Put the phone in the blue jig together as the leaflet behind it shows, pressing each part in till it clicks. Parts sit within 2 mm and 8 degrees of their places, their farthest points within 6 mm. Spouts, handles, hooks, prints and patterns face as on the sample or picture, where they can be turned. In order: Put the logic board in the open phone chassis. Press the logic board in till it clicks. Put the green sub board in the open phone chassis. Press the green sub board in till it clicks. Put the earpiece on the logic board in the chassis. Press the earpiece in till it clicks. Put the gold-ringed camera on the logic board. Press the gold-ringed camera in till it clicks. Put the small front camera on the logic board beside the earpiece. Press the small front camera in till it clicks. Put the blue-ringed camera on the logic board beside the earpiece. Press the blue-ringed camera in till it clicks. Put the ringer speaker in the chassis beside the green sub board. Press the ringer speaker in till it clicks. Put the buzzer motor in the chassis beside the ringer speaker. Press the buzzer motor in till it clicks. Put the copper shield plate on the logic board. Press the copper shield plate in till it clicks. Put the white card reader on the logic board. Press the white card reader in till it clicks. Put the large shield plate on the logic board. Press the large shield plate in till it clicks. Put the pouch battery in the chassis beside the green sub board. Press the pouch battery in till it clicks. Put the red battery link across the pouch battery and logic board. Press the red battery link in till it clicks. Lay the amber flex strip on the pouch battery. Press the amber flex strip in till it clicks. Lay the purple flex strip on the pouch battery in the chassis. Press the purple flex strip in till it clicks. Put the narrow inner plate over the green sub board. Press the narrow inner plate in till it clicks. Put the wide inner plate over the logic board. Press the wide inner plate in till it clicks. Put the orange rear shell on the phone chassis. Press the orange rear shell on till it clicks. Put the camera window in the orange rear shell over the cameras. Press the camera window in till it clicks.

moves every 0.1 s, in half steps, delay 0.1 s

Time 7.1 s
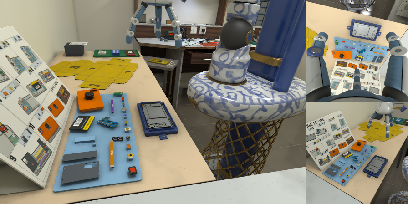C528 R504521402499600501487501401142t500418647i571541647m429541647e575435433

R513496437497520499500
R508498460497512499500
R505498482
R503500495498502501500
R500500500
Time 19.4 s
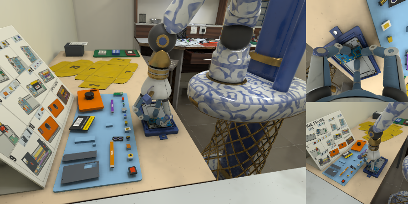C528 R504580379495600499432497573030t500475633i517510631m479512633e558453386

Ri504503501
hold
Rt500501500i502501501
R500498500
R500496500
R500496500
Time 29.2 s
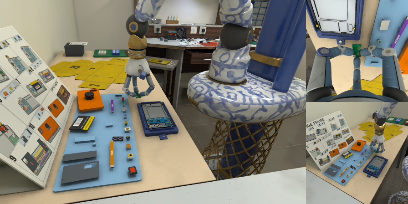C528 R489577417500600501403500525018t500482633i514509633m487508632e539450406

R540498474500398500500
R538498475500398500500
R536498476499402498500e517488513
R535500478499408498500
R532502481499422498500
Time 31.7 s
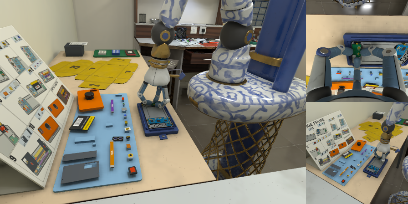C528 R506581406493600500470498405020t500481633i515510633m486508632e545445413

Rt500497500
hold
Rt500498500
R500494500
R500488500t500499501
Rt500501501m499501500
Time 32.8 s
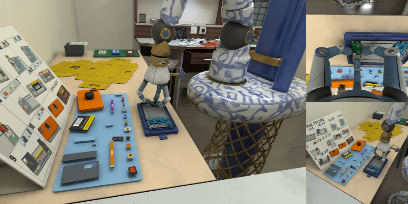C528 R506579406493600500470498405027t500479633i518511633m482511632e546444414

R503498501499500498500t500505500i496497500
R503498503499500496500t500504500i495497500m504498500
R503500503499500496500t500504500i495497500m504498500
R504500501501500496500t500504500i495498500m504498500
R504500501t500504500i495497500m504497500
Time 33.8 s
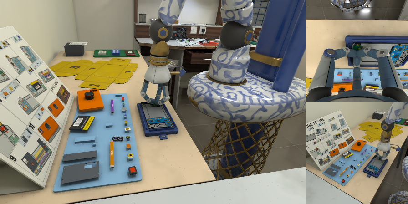C528 R507579407499600499470499405000t500492634i506504634m493504634e545444415

R502508499t500503497m504497496
R500510500
R500510500t500503498i495497497m504498498
R500512500
R501514502
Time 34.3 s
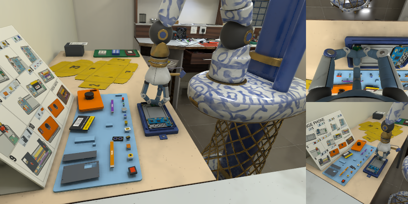C528 R508581407499600499470498405000t500493632i506503633m493503632e544445415

R501518502
R503522501501500497500
R503524501t500502499i496498498
R501528502
hold
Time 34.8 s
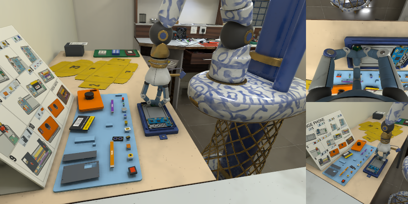C528 R508581407498600499470498405000t500493631i506503631m493503630e543445415

Rm503499501
hold
Rt500501501i496499500
R501522502
R501506502t500501501
R501486502
R500478500t500499501i499501500m500500501
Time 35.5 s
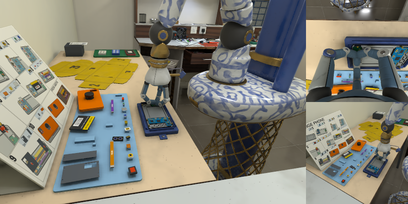C528 R508581407499600499470499405000t500492632i506504632m493504631e543445415

R498476494500498500500t500494500i504503499m496503500
R492482475500490500500t500492500i508505499m493504500
R481488454500478500500t500493500i507505500m494504501
R470492426500464500500i505503501
R460494402500452500500t500499500
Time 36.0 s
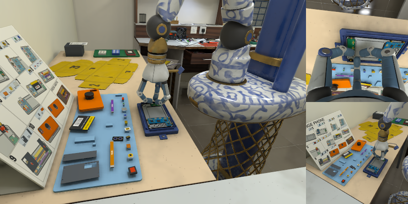C528 R505576400499600499481499402015t500484632i513509632m487508632e547444414

R452498383500442500500
R447502376500438500500i500499500e465538444
R450506379500440500500t500501500e465542444
R456508390498446501500e466544452
R463508413498458501500
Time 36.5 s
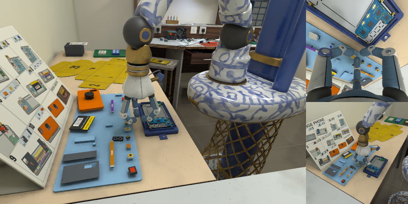C528 R492576370500600500533500405016t500484632i514508632m486508633e539453401

R473510437498470501500
R487514466498484501500
R497514490
R500508500
R501504502
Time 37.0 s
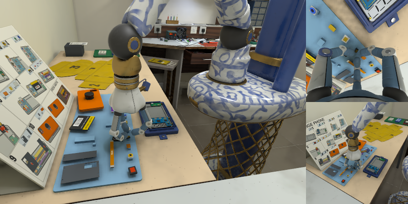C528 R487579359501600500550500413016t500484632i514508632m486508633e533460395

hold
hold
hold
R500504500499498503500
R499510498
R499514498
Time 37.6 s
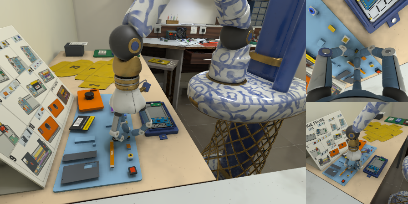C528 R487580359500600499550500413016t500484632i514508632m486508633e533460395

R498512501
R500506500
R500502500
hold
Rt500502500i498499500m502498500
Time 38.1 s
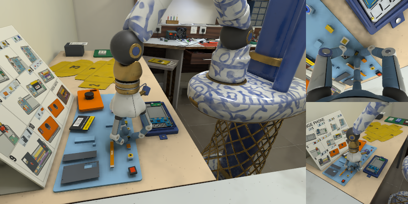C528 R487582359499600499550500414016t500484632i514508632m486508633e532461394

Rt500505500i496497500m504497500
Rm504497500
Rt500504500i496497500m505498500
Rt500504500i496498500m505498500
Rt500500499i499500499m501499499
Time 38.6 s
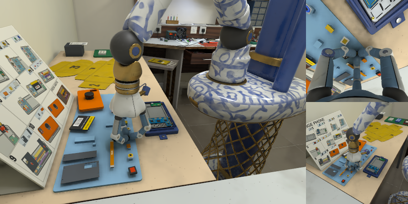C528 R487582359499600499550500414007t500489633i510506633m490505633e532461394

Rt500502498i496498497m504498496
Ri496498496
hold
Rm503498498
Ri497498498
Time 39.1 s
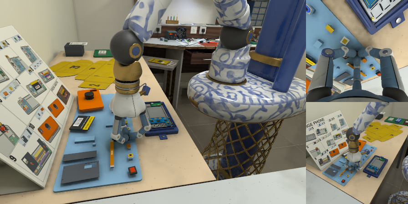C528 R487582359499600499550500414006t500489632i510506632m491505632e532461394

hold
hold
R503492501
R505486503
R516482510500506500500
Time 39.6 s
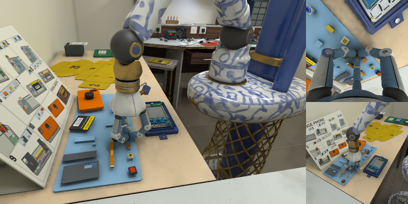C528 R487581359499600499550500414006t500489632i510506632m491505632e532461394

R530482520500512500500
R549482535500520500500
R565482544500526500500
R572486548500528500500
R572490546502528499500
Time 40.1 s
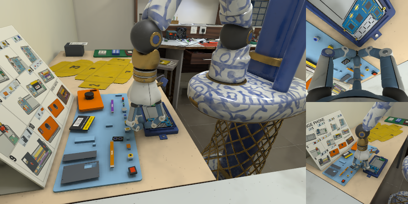C528 R499576367498600499536499407006t500489632i510506632m491505632e540453399

R559496540502524499500
R543502528502516499500
R521510514502508499500
R506514504
R500510500
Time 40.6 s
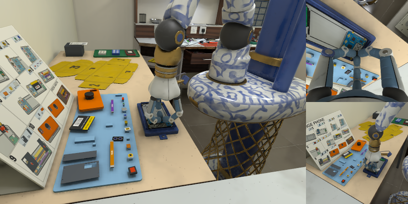C528 R511577374498600500521500402006t500489632i510506632m491505632e548447402

hold
R500500500
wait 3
R500506500499502498500
R501512502499504498500
R501512502
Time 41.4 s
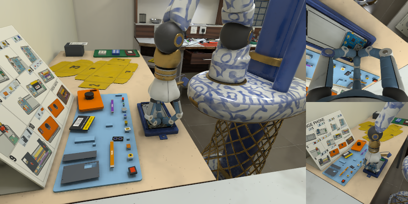C528 R511578374499600500520500402006t500489632i510506632m491505632e547448401

R502508499i498498499m502498499
Rt500501500i499499500m501499500
Rt500499500i501500500m500500499
Rt500498500i501501500m499501500
Rt500497500i502502500m498501500
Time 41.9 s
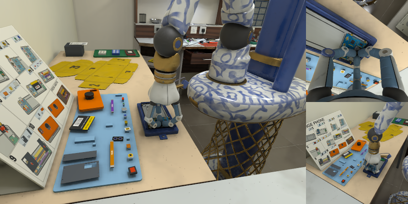C528 R511580374499600500519500402006t500489633i510505633m490505633e546449401

Rm497502500
Rt500498500i502501500
hold
hold
R500494500
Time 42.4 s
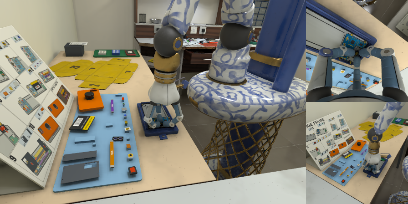C528 R511580374499600500519500402013t500485633i512507633m487507633e546449401

R500490500
hold
hold
hold
Rt500505500i496498500m504498500
R501498502
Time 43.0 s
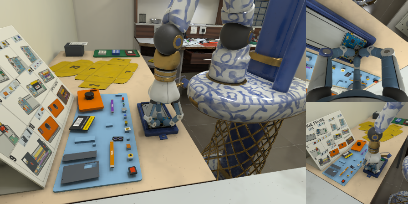C528 R511579374499600500519500402013t500485633i513507633m487507633e547449401

R499498503499500498500t500505500i496497500m504498500
Rt500505500i495497500m504497500
R499500503t500505500m504497500
Rt500504500i495498500m505497500
R501502502t500502498i497498497m503498497
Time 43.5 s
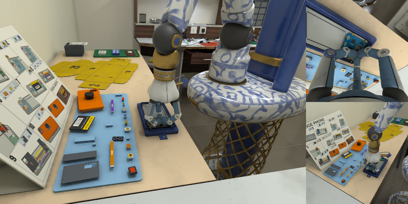C528 R510579374500600499519499402000t500493633i507504634m492504633e546449402

R500508500t500504497i495497496m504497496
R500510500m505497496
R500510500i495497497
R500510500t500509494i489493491m511494491
R500514500t500514490i482489485m517490485
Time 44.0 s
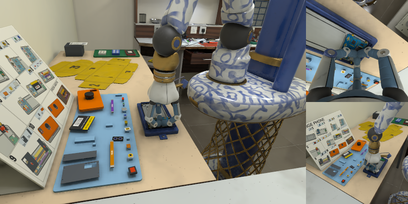C528 R511580374500600499519499402000t500493633i507504633m493504633e545449401

R500518500t500516488i479488481m520488481
R500520500i481489483m519489483
R500524500
R500526500
hold
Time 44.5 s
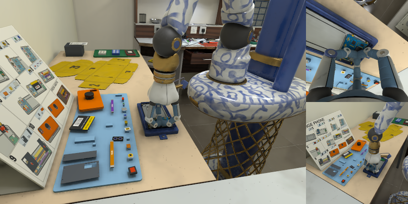C528 R510581374499600499519499402000t500495631i505504631m494504631e545450401

R500526500
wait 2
R500506500
R500488500i482489485m518489485
R500480500t500508493i488492489m512493489
R496476495500498500500t500497499i500499497m500500497
R486482477500490500500t500489500i509505500m491505500
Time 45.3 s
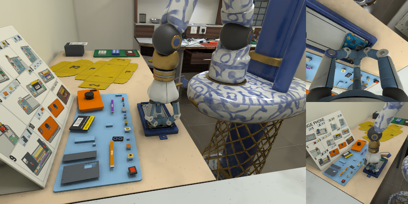C528 R510579374500600499519499402000t500495632i505504632m494503632e546448402

R473488456500480500500t500489501i510505501e494510481
R458492428500468500500m493504502
R446496406500458500500
R439502396500452500500
R439506398498454501500
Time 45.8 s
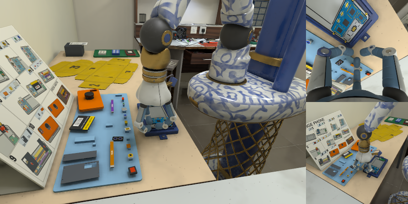C528 R502575360500600500541500409018t500483633i515508632m486508632e543453397

R449508416498462501500
R463512438498472501500
R481514466
R492516490
hold
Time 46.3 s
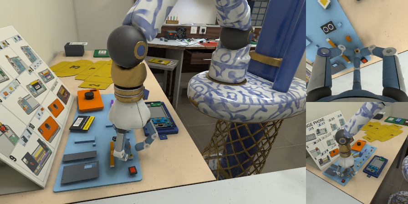C528 R490578341501600500566499425019t500482633i515508632m485508633e533465388

R501504502498500501500
hold
hold
hold
R499504498501500502500
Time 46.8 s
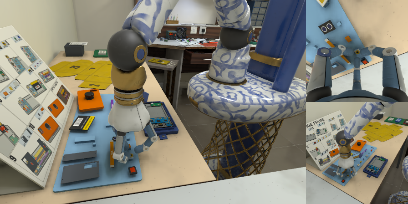C528 R490579341501600499566499425019t500482633i515508632m485508633e533466388

R499510498
R499512498
R500510500
R500506500
hold
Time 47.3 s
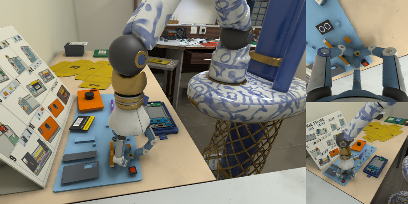C528 R490582341500600499566500425019t500482633i515508632m485508633e533467387

hold
Rt500503500i498499500m503499500
Rt500506500i496498500m505498500
Rm505497500
Rt500505500i496498500m504497500
Rt500499500i498499500m500499500
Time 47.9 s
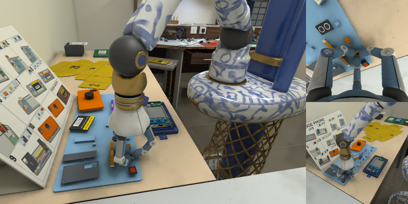C528 R490582341500600499566500425011t500487633i513507633m489507633e532467387

Rt500502498i497499498m503498497
Ri496498497m504497496
Ri498499498m503498498
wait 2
R501494502
R502486506
